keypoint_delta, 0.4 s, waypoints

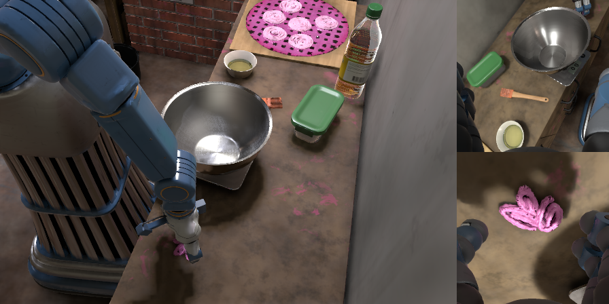R -81 802 404, 0 100 1, -42 -1 91, 80, tips 0 -52 116, 15 50 118, -15 50 118. L -101 503 887, 38 51 -77, -92 23 -31, 115, tips 0 72 116, 15 -71 117, -15 -71 117. Camera 858, 1 79 61, 100 -1 0

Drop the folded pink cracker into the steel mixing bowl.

R498534499502500495498500503t500501499i500500500m500500500 L500500500
